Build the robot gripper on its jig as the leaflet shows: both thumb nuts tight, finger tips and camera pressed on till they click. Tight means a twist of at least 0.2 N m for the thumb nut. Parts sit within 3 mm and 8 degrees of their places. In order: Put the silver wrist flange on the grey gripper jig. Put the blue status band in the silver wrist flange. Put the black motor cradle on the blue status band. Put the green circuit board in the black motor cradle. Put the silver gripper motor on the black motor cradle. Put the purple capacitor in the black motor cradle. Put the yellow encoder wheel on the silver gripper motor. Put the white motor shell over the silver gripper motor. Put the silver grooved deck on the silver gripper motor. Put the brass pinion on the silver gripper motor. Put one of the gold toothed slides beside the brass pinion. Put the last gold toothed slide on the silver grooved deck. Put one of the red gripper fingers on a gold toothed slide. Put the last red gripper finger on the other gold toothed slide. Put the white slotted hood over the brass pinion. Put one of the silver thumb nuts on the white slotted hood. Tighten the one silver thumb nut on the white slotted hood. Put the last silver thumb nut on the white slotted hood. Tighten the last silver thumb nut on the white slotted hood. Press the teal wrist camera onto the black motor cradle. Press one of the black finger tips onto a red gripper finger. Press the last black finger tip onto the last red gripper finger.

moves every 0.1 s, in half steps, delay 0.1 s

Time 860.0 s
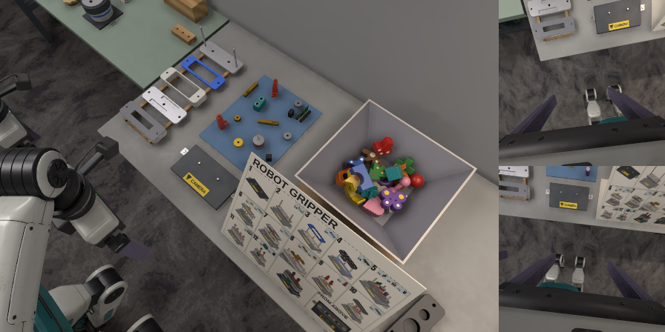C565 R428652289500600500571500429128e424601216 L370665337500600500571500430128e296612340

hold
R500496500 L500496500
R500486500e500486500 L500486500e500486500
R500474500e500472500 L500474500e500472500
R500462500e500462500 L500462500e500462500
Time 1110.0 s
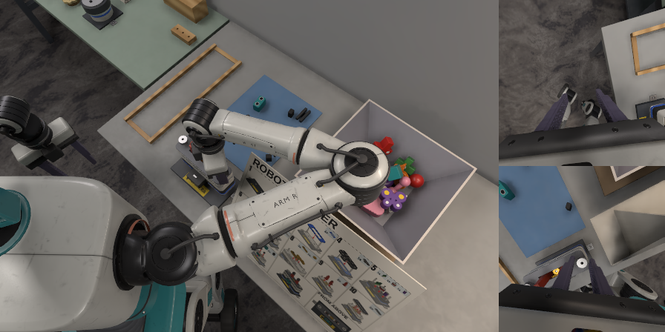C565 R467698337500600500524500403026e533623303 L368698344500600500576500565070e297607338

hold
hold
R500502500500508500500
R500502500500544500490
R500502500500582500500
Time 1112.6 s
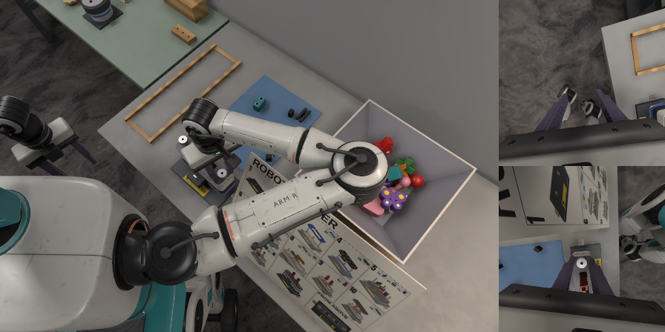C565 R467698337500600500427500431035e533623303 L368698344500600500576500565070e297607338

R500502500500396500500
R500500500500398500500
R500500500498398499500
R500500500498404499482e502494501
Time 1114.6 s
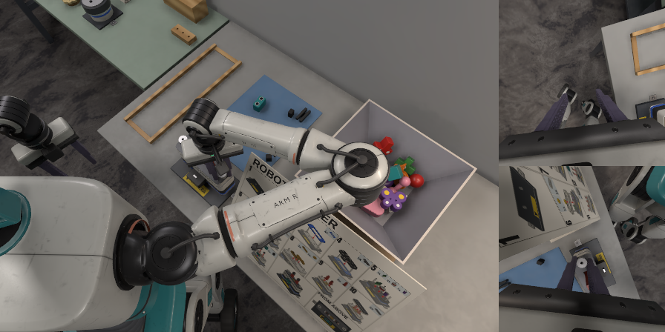C565 R467698337500600500402500480025e533624303 L368698344500600500576500565070e297607338

R500500500500504500500
hold
hold
R500500500500516500500e500492500
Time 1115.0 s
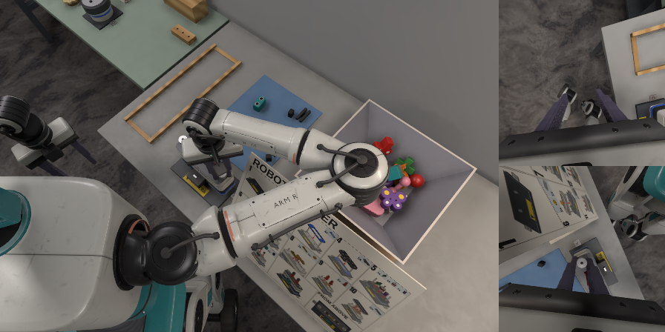C565 R467698337500600500402500481025e533624303 L368698344500600500576500565070e297607338

R500500500500530500500
R500500500500522500500
R500500500500510500500
hold
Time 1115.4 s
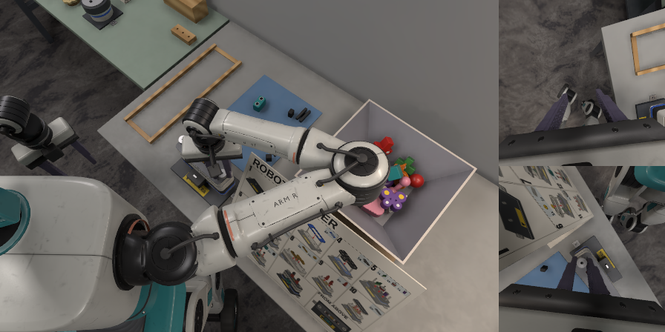C565 R467698337500600500400500495025e533623303 L368698344500600500576500565070e297607338

hold
hold
R500500500500502500513
hold
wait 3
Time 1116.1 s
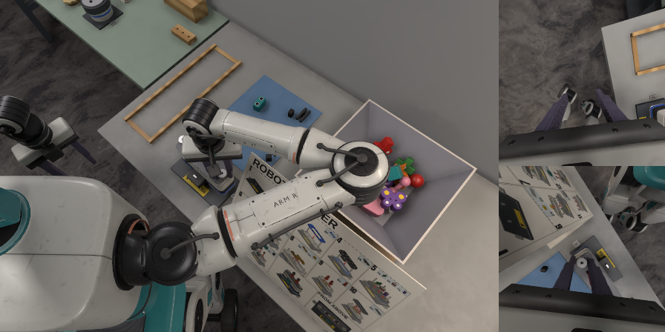C565 R467698337500600500400500496037e533623303 L368698344500600500576500565070e297606338

hold
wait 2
R500482500
R502458501
R508434510500496500500
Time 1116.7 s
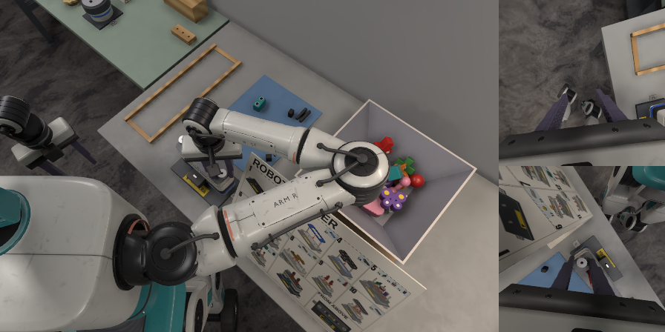C565 R467697337500600500400500497037e533622303 L368698344500600500576500565070e297607338

R516424523500490500525
R534450551498480499500
R550486574498470499500
R555516588500466500500
